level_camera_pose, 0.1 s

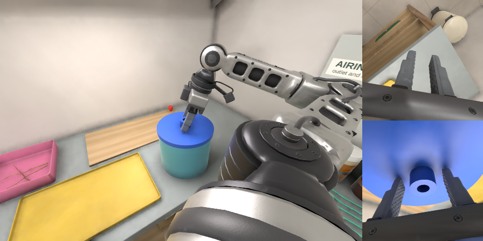R 14 269 401, -32 95 3, -7 1 -100, 58. L -456 222 -153, -23 97 7, -93 -24 28, 22. Base. Head -62 33. Camera 1309, 0 55 84, 100 0 0
R504567350468595503493501400058 L386555212477597507407476528022 B500500500 E500500

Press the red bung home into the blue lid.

R504562350469595502493500400058
